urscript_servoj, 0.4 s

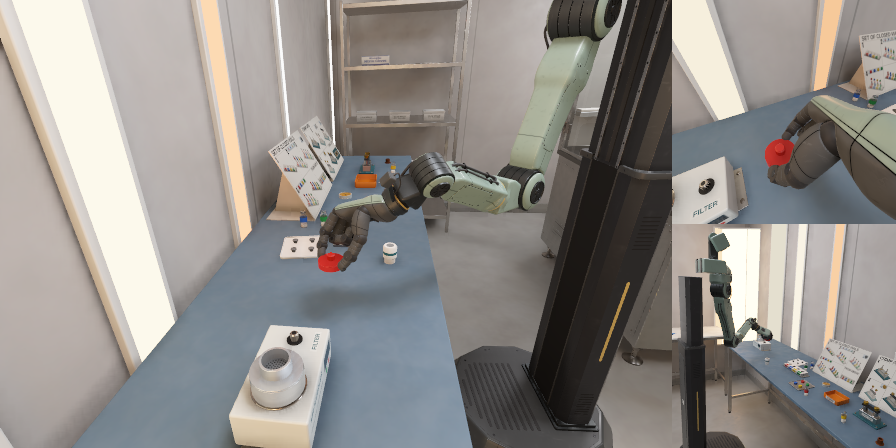R joints -39 15 98 -35 -76 95, 644 312 159, 44 42 -79, 69 -72 0, 33, tips 19 21 149, 20 90 150, 8 54 76, -14 51 67. Torso joints 758. Base. Camera 576 963 532, 8 -91 -41, -100 -7 -4
servoj([-0.6761, 0.2598, 1.7147, -0.6151, -1.3201, 1.6618])
rq_move(183)
set_thumb([0.019, 0.021, 0.149])
set_index([0.020, 0.090, 0.150])
set_middle([0.008, 0.054, 0.076])
set_ring([-0.014, 0.051, 0.067])
set_torso([0.758])
set_base([0.000, 0.000, 0.0000])

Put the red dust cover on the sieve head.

servoj([-0.7481, 0.4227, 1.4874, -0.5765, -1.2224, 1.6364])
rq_move(217)
set_thumb([0.020, 0.034, 0.147])
set_index([0.021, 0.077, 0.148])
set_base([0.000, 0.000, -0.0002])
